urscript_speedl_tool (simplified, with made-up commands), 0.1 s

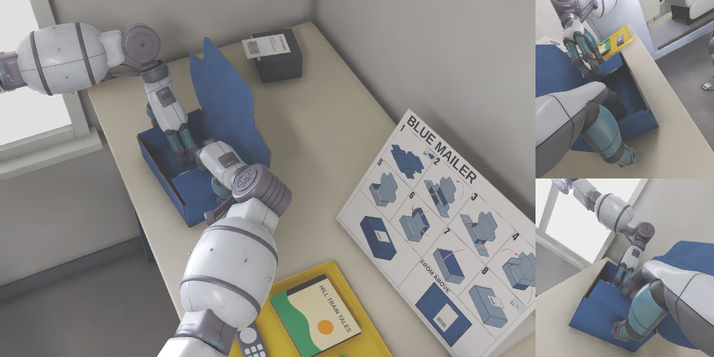R -117 1058 858, -17 93 34, -42 -38 82, 64, tips 22 14 153, 30 99 155, 6 99 155. L -232 1114 1017, -3 100 7, -61 -7 79, 85, tips 21 -6 153, 30 -110 155, 6 -112 154. Base. Camera 1141, 0 77 63, 100 0 0

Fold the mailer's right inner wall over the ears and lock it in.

right: speedl(in_tool([0.000, 0.000, 0.000, 0.00, 0.00, 0.00]), a=5)
right: rq_move(125)
right: set_thumb([-0.001, -0.020, 0.000])
right: set_index([0.000, -0.021, 0.008])
right: set_middle([0.000, -0.030, 0.000])
left: speedl(in_tool([0.000, 0.000, 0.000, 0.00, 0.00, 0.00]), a=5)
left: rq_move(74)
left: set_thumb([0.000, 0.000, 0.000])
left: set_index([0.000, 0.000, 0.000])
left: set_middle([0.000, 0.000, 0.000])
set_base([0.000, 0.000, 0.00])
